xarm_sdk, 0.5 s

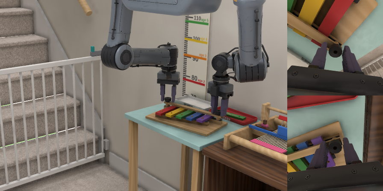R 344 41 67, 0 0 -100, -2 -100 0, 38. L 308 298 67, 1 0 -100, -55 83 0, 38. Base. Camera -933 -908 622, 64 71 -30, 74 -67 1
right.set_servo_cartesian([344.1, 40.9, 67.2, 179.9, -0.2, -1.2])
right.set_gripper_position(340)
left.set_servo_cartesian([307.6, 298.3, 67.4, -179.9, 0.3, -146.4])
left.set_gripper_position(343)
base.move(0.0, 0.0, 0.0)

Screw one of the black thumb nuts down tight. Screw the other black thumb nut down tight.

right.set_servo_cartesian([344.6, 40.7, 67.2, 180.1, 0.2, 64.0])
left.set_servo_cartesian([307.0, 299.1, 67.5, -179.5, 0.0, -85.9])
base.move(-0.1, -0.1, 0.0)
